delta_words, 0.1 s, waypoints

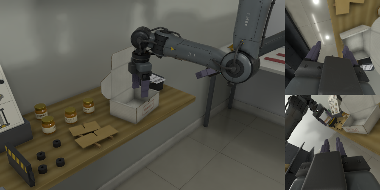R 279 463 1126, -87 10 -49, -36 56 74, 25. L 3 464 955, 0 100 0, -41 -1 91, 74. Base. Camera 660, 1 46 89, 100 -3 0

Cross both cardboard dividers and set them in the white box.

R left 1 tipaway 0 L left 1 up 1 tipaway 0 B538539521
